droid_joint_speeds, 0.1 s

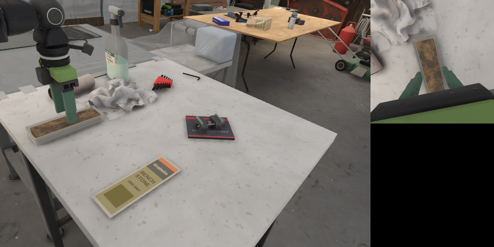R joints 39 67 0 -90 6, 509 -368 49, 0 0 -100, -71 -71 0, 58. Torso joints 736. Camera -84 -641 433, 83 -8 -55, -3 -99 10

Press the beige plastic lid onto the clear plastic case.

[0.32, 0.004, 0.00, 0.00, -0.32, 0.13, 0.000]
